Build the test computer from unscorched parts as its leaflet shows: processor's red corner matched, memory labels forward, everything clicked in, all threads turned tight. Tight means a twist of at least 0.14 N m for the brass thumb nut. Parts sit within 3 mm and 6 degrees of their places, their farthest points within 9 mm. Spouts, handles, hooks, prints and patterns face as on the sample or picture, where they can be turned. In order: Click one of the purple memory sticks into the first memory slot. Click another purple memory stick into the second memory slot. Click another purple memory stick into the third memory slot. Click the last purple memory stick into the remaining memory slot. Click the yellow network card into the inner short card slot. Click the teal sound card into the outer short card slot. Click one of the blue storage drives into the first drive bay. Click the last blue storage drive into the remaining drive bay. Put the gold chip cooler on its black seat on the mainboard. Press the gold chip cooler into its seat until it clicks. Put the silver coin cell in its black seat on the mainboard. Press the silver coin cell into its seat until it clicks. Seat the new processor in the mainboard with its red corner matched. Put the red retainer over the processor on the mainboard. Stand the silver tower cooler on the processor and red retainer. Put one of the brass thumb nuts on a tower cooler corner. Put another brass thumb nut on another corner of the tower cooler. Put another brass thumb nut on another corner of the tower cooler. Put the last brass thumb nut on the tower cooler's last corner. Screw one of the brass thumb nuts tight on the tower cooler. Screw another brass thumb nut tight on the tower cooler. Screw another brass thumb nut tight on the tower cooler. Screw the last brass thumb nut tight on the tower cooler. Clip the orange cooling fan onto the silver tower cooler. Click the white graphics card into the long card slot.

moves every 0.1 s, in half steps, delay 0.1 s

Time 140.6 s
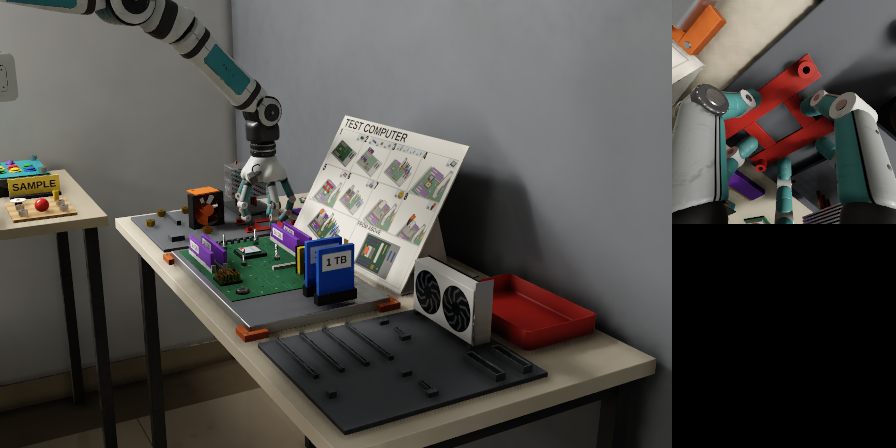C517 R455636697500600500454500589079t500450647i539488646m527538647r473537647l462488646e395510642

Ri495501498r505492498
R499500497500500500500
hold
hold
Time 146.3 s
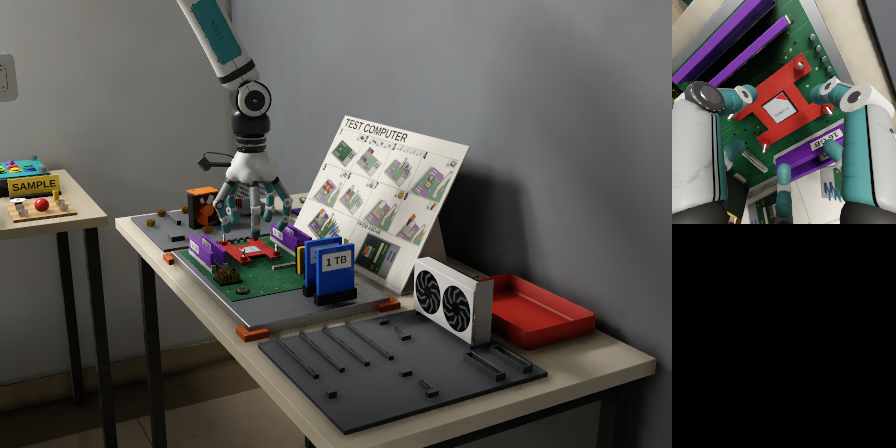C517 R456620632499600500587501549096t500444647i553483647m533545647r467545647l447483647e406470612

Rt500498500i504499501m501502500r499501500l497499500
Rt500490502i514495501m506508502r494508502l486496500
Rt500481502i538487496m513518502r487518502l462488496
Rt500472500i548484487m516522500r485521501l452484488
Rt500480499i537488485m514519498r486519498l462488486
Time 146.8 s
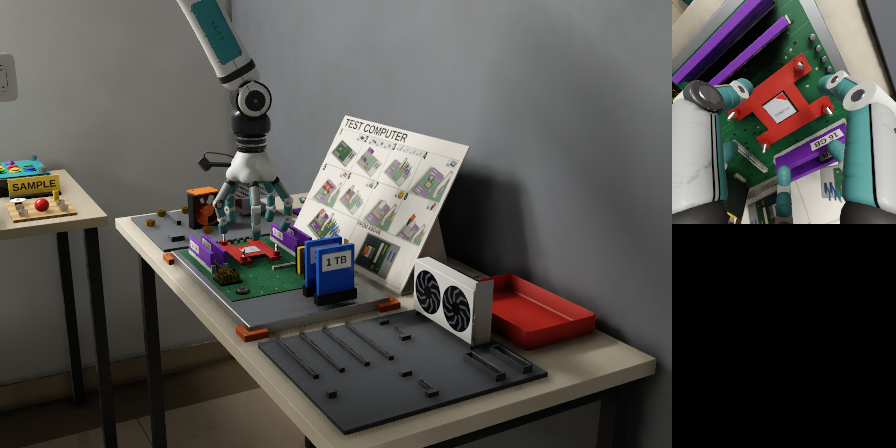C517 R456620632499600500587501549127t500429649i579474647m542558649r458558649l421474647e406470612

Rt500486498i519494489
Ri509497493l490497492
Rt500497499i506498496l493497494
Ri505499496
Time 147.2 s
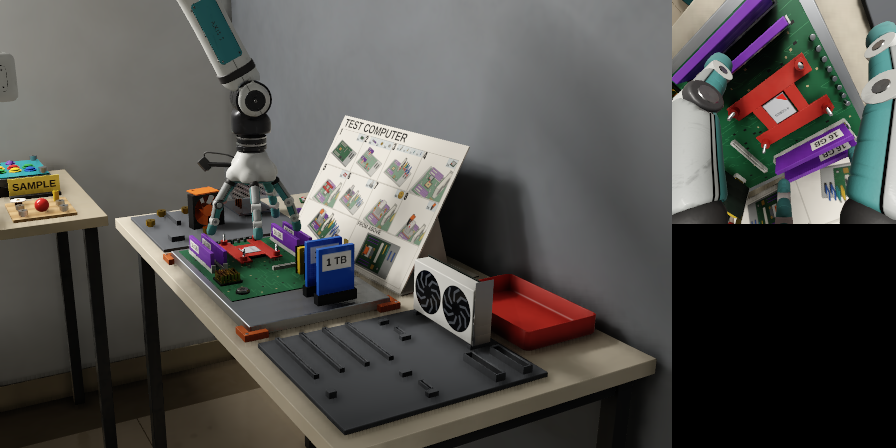C517 R456620632499600500587501549159t500410647i608465633m553573647r447572647l391465633e406470612

R498488499t500505500i504499497m498497500r502498500
R497472501500498500500t500508500m496494500r504495500l499500499
R495454519500490500500t500510500m494492500r506492500
R490436548500476500500t500510499m494492499r506492499
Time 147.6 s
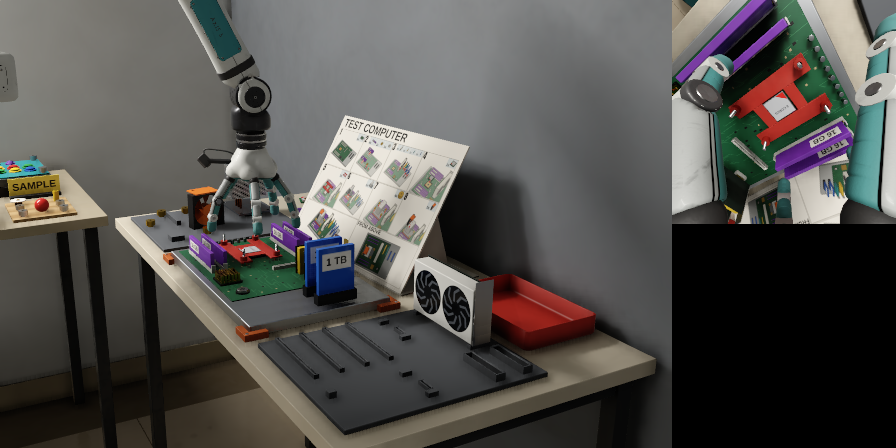C517 R456616632499600500586501550152t500417647i612464630m550568647r450568647l388463629e403466613

R484436580500462500500t500508499m494492499r506492499
R481450604500450500500t500506500m494492500r506492500
R480460619500442500500t500505500m494492500r506492500
R478464622500440500500t500506500m494491500r506491500
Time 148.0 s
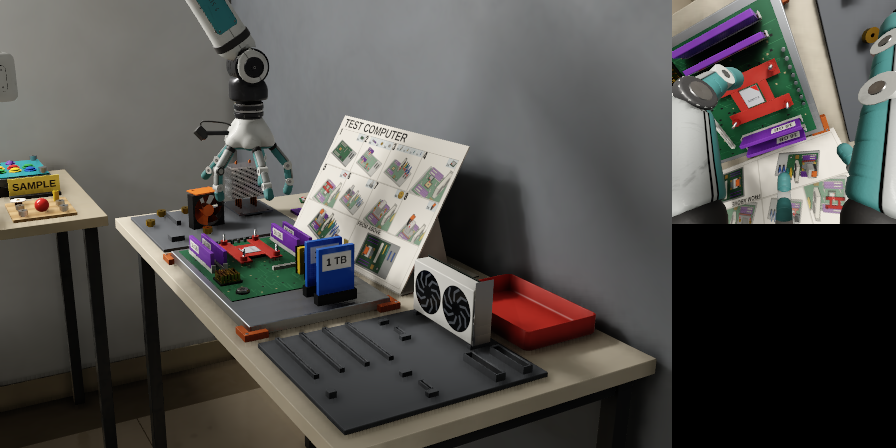C517 R453605649499600500570501571131t500426646i613463629m543559647r457559646l387463629e398461619

R476466622502440501500t500507500m493491500r506491500
R477466620502440501500t500507500m493491500r507491500
R479464621502442501500t500508500m493491500r507491500
R479464621502442501500t500508500m493491500r507491500
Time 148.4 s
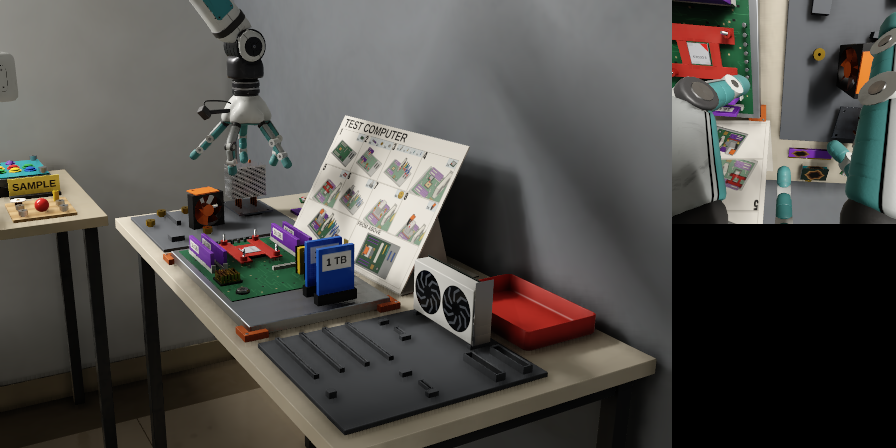C517 R448597676500600499530501595108t500434647i613463629m535548647r465548647l387463629e391463631

R479464621502440501500t500508500m493491500r507490500
R479466621503440499500t500508500m497496500r503496500
R479480614503444499500t500509500m497496500r503496500
R479504608502446501500t500510500
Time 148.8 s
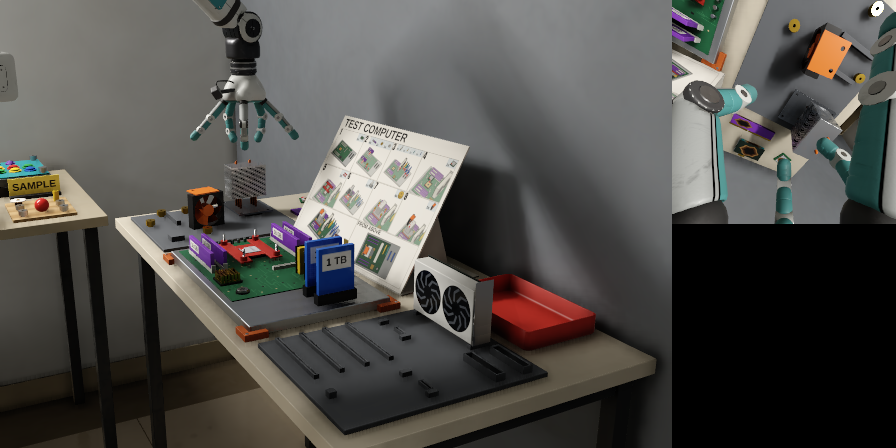C517 R443589707500600500479500598083t500446647i613463629m528538647r473538647l387463629e384473645

R484536586502456501500t500504499m497496499r503496499l500500501
R490568552501474498500t500517495i498501502m490485495r510485495l504501504
R497572525503488499500t500502500i499500500m500499500r500499500l501500500
R500556506503496499500t500505500m499498500r501498500
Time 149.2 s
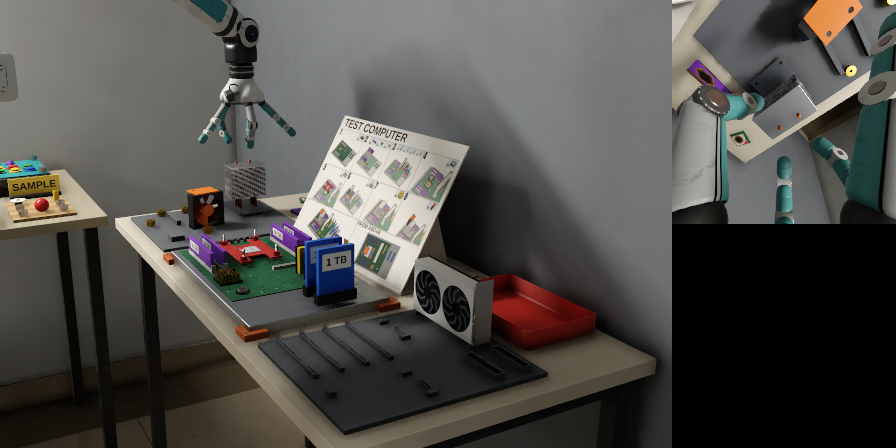C517 R440597724500600499454501589066t500457645i613463629m523532645r477532645l387463629e383489652

R501532498t500495502i501499499m505507502r495507502l497499497
Rt500497501l498500498
hold
Rl496499496
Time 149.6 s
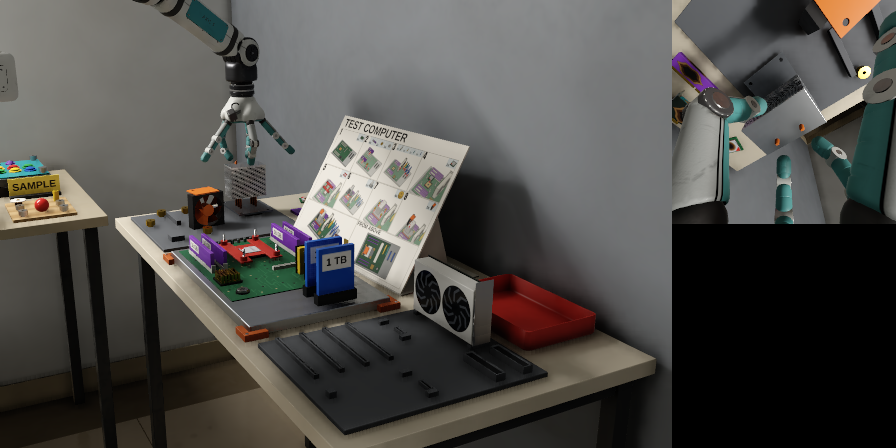C517 R440606725500600500452500588071t500457646i613463629m525535646r475535646l391464632e384497653

Rl496499496
hold
hold
R500498496
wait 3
R497508497500498500500t500503500m498497500r502498500
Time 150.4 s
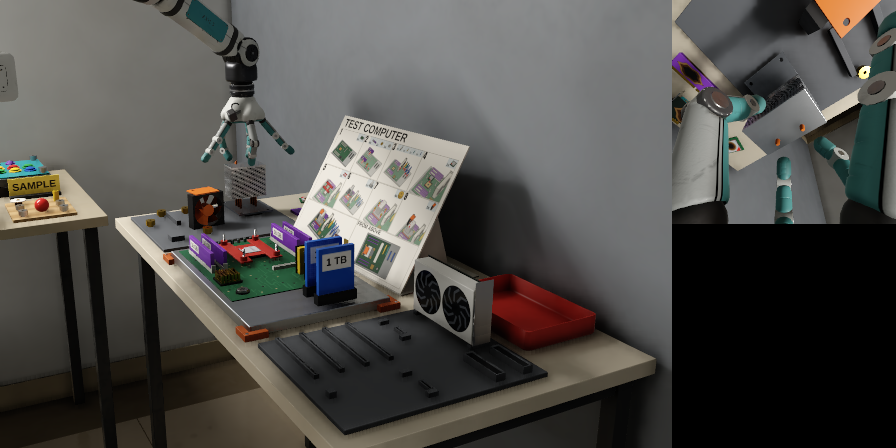C517 R440606725500600500452500588072t500456646i612463629m526536646r474535646l391465633e384497653

R497520497501498503500t500504500m497496500r503497500
R497522497t500504500r503497500
R499520497t500504500m497496500r502496500
R499518497t500504500m497496500r502496500
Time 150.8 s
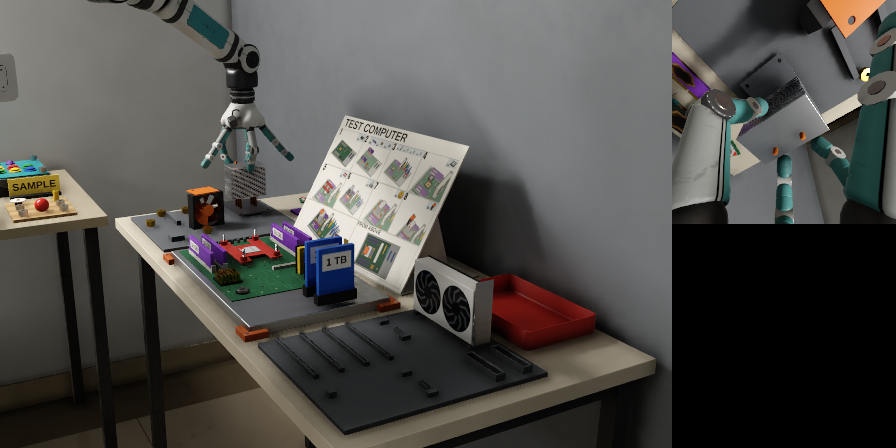C517 R440610725499600500451499587064t500460646i612463629m523532646r477533646l391465633e384500653

R499514497t500504500m497496500r502496500
R500506496t500504500m497496500r503497500
R500500496t500504500m501500500r503497500
Rt500499500m500499500r500500501
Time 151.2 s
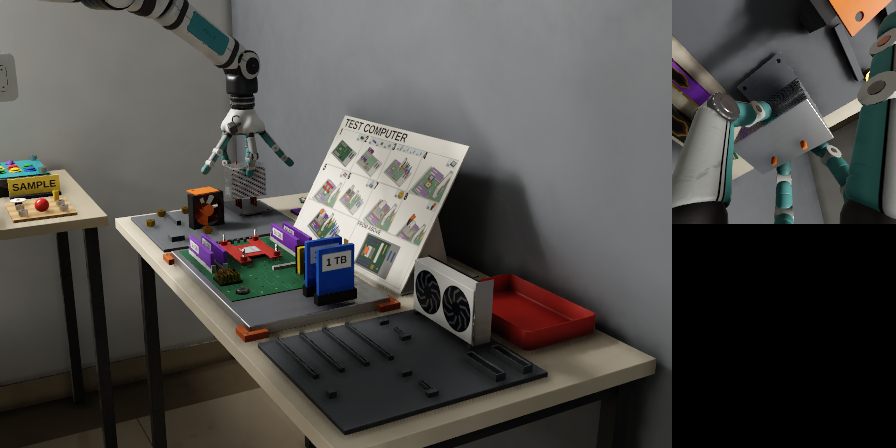C517 R440613725499600500451499587055t500465647i612463629m521529647r480529647l391465633e384503653

Rt500515494i499501501m491487494r507489495l498499498
Rt500530484i496502504m482476486r516477487l501500500
R499496497t500538475i494503506m478469479r521470479l503501503
R499482497i494502505m482470480r518471481l505501504
R500462496t500538475i493502505m485469481r514470482l504501503
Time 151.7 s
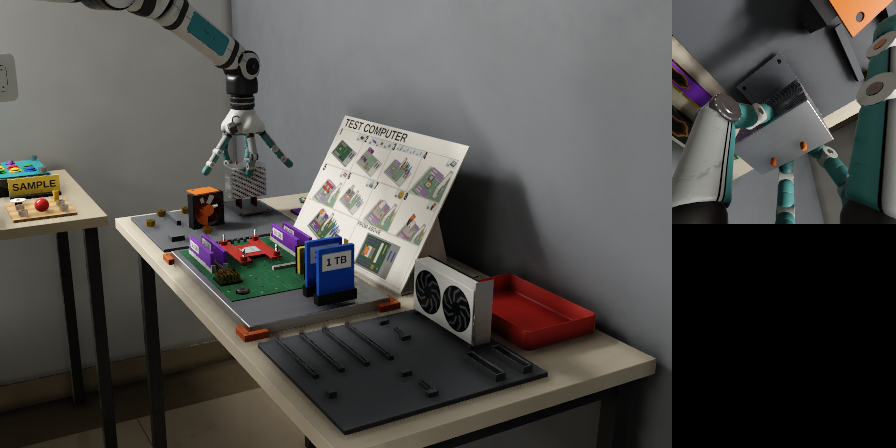C517 R440613725499600500451499587046t500468645i608465634m514527645r486527645l395466636e384503653

R502432488i494502505m487469481r513470482l504501503
R503410475i494502504m488468481r512470482l503501502
R508408452i494502504
R511424427t500538474m489468481r511469482l502501501
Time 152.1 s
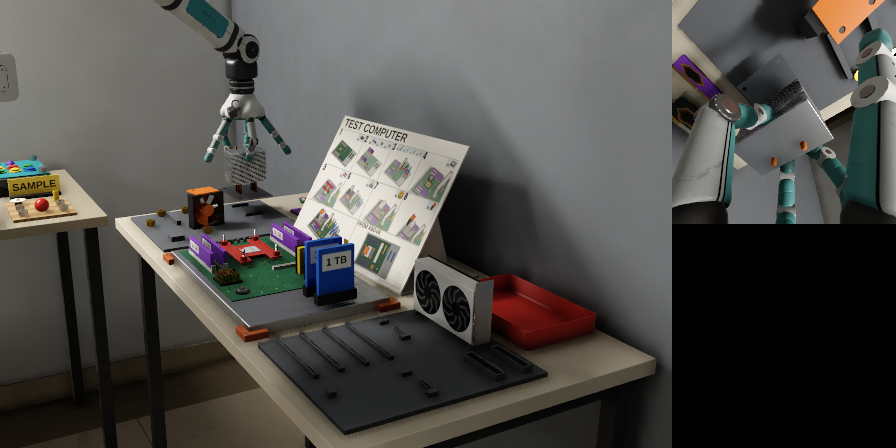C517 R440598721499600501451499587046t500468645i600468640m514527645r486527645l399467639e384484650

R514450403i495501503m489467481l503501502
R516472388r510469482l504501503
R517484380t500538475i496501502m490467481l504501503
R517488380498500499500l501500501
